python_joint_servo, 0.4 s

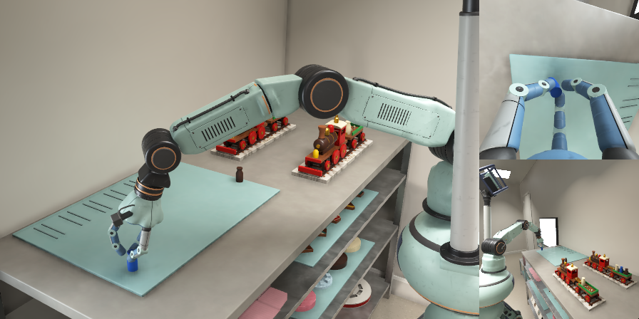R joints -45 59 50 -10 47 73, 530 530 59, 26 20 -95, 90 -41 16, 15, tips 0 -16 146, 12 7 145, -14 9 146. Torso joints 286. Base. Camera -189 1202 683, 50 -78 -39, -84 -54 1
arm.servo_j([-0.785, 1.025, 0.878, -0.173, 0.825, 1.270])
arm.gripper.move(0.015)
arm.move_thumb(0.000, -0.016, 0.146)
arm.move_index(0.012, 0.007, 0.145)
arm.move_middle(-0.014, 0.009, 0.146)
torso.move(0.286)
base.move(0.000, 0.000, 0.000)

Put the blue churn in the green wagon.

arm.servo_j([-0.767, 0.911, 0.933, -0.149, 0.918, 1.206])
arm.gripper.move(0.001)
arm.move_thumb(0.000, -0.014, 0.145)
arm.move_index(0.011, 0.006, 0.144)
arm.move_middle(-0.012, 0.007, 0.145)
